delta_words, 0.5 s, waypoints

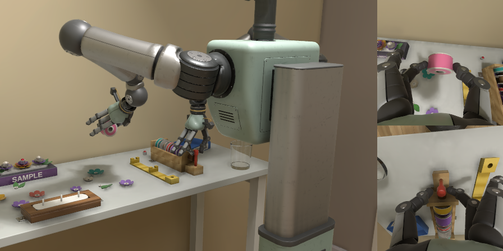R 45 490 1677, 0 100 0, -78 0 -63, 27, tips 0 -24 145, 23 99 133, 0 21 147, -23 99 133. L -286 392 1648, -50 60 62, 78 -1 63, 49, tips 0 35 145, 23 -78 145, 0 -32 146, -23 -78 145. Base. Camera 585, 1 23 97, 100 -3 0

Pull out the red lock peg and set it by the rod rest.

R right 0 tipaway 0 close 27t500509500i500504496m500491500r500504496 L right 0 close 14t500486497i500499500m500520495r500499500 B500500500
